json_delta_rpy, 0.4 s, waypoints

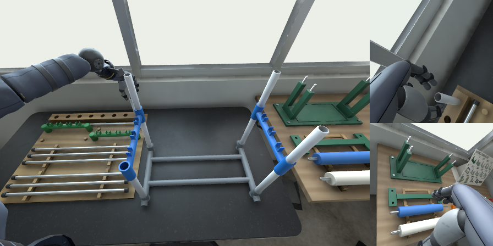R 381 -440 343, 0 0 -100, 88 -48 0, 96, tips 15 -12 123, 21 106 124, 4 106 125, -13 107 122, -28 104 102. L 659 307 170, -4 4 -100, -93 38 5, 36, tips 16 -21 125, 24 -72 125, 6 -72 125, -10 -40 66, -21 -39 60. Base. Head 6 49. Camera 128 7 610, 66 6 -75, 10 -100 0

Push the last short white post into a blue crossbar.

{"right": {"position": {"x": 0.1, "y": 0.1, "z": -0.1}}, "left": {"position": {"x": 0.0, "y": 0.2, "z": -102.5}, "grip": 0.27, "thumb": {"thumb_x": -0.9, "thumb_y": -4.3, "thumb_z": 0.0}, "index": {"index_x": 0.0, "index_y": 4.7, "index_z": 0.0}, "middle": {"middle_x": 0.0, "middle_y": 4.7, "middle_z": 0.0}, "ring": {"ring_x": 0.0, "ring_y": -1.0, "ring_z": 0.0}, "little": {"little_x": 0.0, "little_y": -1.0, "little_z": 0.0}}, "head": {"pan": 0.1, "tilt": 0.0}}
